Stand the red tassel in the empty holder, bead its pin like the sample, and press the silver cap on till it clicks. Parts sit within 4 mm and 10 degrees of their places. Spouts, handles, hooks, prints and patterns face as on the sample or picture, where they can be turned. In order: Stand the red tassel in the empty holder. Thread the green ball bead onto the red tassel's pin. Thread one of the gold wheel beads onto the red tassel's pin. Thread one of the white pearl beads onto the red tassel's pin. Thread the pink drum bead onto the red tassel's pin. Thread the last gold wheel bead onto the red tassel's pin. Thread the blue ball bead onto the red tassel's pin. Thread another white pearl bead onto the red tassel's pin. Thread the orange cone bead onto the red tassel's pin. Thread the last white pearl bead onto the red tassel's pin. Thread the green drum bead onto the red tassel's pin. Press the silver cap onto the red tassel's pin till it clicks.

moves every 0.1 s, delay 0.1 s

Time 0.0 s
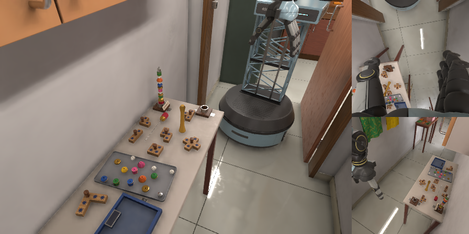C539 R604590481500600500581500441152t500408676i530590678m500590678r470590678e625440561

hold
R500502500
R500506500e500506500
R500512500e500513500
R500518500e501519501
R500523500e500522500
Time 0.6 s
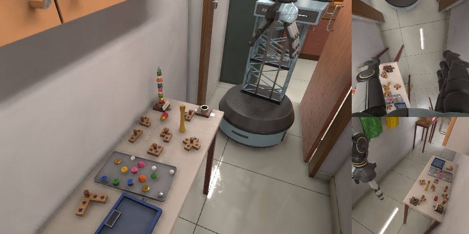C539 R604593481500600500581500441152t500408676i530590678m500590678r470590678e625442561

R500528500e498525497
R500526500e499524498
R500525500e500523499
R500522501e500522500
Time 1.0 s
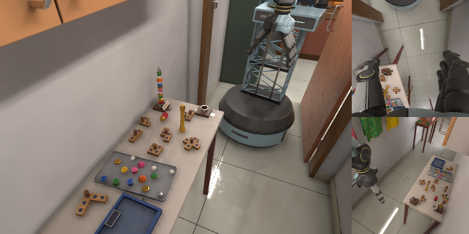C539 R604603481500600500581500441152t500408676i530590678m500590678r470590678e624452560

R500521501e500521501
R500521500e500521501
R500522500e500522500
R500521500e500522500
